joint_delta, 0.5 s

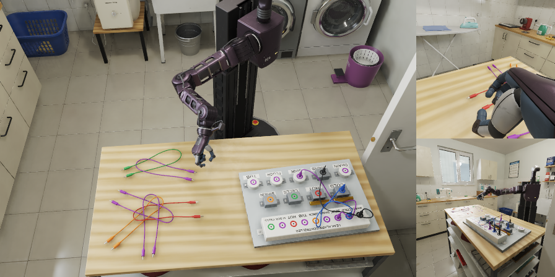R joints 124 111 -109 99 45 -68 94, 355 -646 174, 57 -5 -82, -3 -100 4, 13, tips 14 22 90, 14 57 92, 5 37 63, -8 34 55, -18 33 50. Torso joints 673. Base. Camera 989 -1192 1427, -46 40 -79, 68 73 -3

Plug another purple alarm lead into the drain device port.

R488591589334743597008501t500499500i500501500m500500499r500500500l501500499
